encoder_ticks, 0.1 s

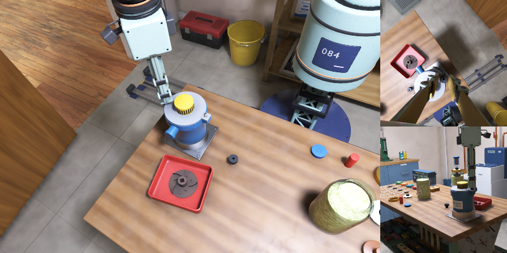R joints 31 35 112 0 33 -167, 632 -360 986, 0 0 -100, -69 -73 0, 33. Torso joints 157. Camera 955 -18 1481, -43 -36 -83, -51 85 -11
2398,2443,3325,2043,2424,147,33,157

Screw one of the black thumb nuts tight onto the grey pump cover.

2398,2444,3325,2043,2425,145,1,157
